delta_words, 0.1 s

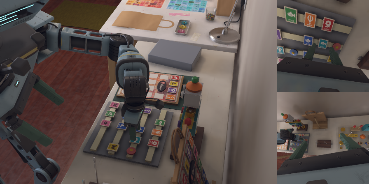R -189 499 541, 65 76 2, -3 5 -100, 110. L -19 888 890, -1 100 1, -26 0 -97, 46. Base. Camera 951, -1 62 78, 100 1 0

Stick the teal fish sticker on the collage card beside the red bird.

R right 0 L down 3 tipaway 0
